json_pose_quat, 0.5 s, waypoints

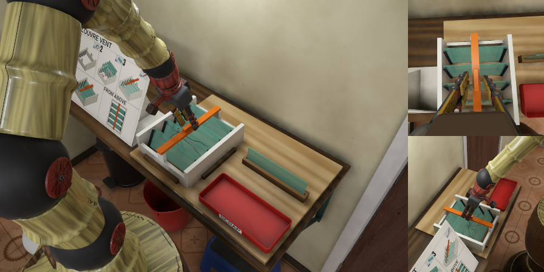R 438 302 133, 30 6 -95, 19 -98 0, 36. Camera 47 -355 851, 39 58 -72, 81 -59 -3
{"arm": {"position": [0.438, 0.302, 0.133], "rotation": [0.015, -0.983, -0.093, -0.156], "gripper": 0.036}}

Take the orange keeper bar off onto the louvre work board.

{"arm": {"position": [0.439, 0.302, 0.130], "rotation": [0.016, -0.983, -0.093, -0.158], "gripper": 0.000}}
